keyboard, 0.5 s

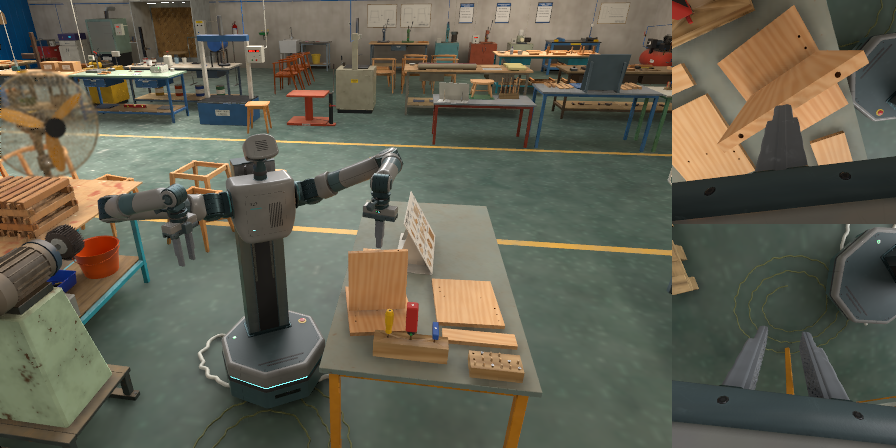R -568 870 1501, 2 100 1, 48 -1 88, 42. L 161 881 1624, 0 100 0, -92 0 39, 0. Base. Camera 1220, -1 44 90, 100 1 0

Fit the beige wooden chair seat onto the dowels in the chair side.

L> f33 w1
